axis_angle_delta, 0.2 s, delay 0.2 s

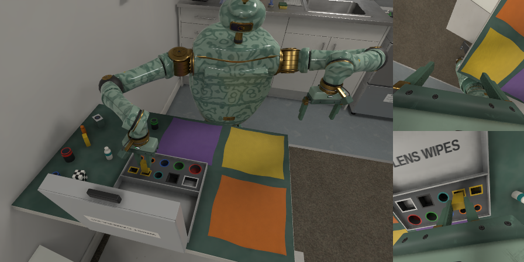R 522 -373 91, 0 0 -100, -27 -96 0, 27. L 410 275 208, 0 0 -100, 0 -100 0, 110. Base. Camera 1104 -216 798, -73 4 -69, 4 100 1

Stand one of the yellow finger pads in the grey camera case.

right position: -0.1 -0.1 -0.6; gripper: 0.1
left position: 0.0 0.0 0.0
base: 0.0 0.0 0.0
